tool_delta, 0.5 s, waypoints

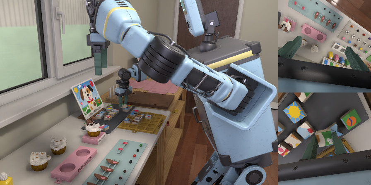R -95 552 1490, -4 100 5, 70 -1 72, 36. L -128 168 816, 0 100 0, -1 0 -100, 110. Base. Camera 605, 1 30 95, 100 -2 0

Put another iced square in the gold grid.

R408490493494500600499 L500500500500500500500 B500500500
